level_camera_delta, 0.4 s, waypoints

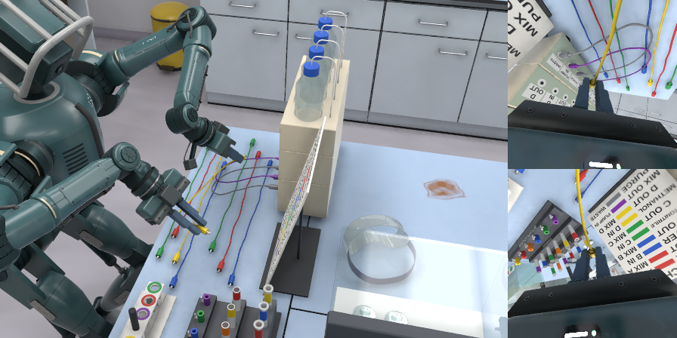R -118 847 844, 69 70 -16, 51 -33 79, 12. L -45 913 1160, 59 76 28, -63 21 75, 12. Base. Camera 1048, 0 64 77, 100 0 0

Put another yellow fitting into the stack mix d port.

R501500500500500500488 L499500500501500500488 B500531499
